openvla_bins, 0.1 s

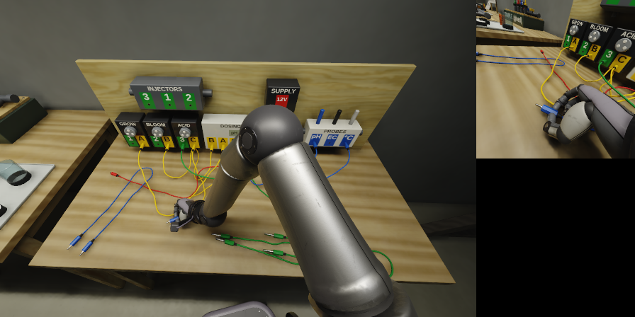R -201 198 622, -51 72 47, -40 -68 61, 2, tips 15 28 90, 15 47 92, 6 37 53, -8 35 48. Base. Head -12 48. Camera 603, 0 -67 -74

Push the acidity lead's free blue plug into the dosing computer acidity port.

128 121 121 128 127 129 0 129 133 123 130 124 122 128 128 128 128 128 128 128 128 128 128 128
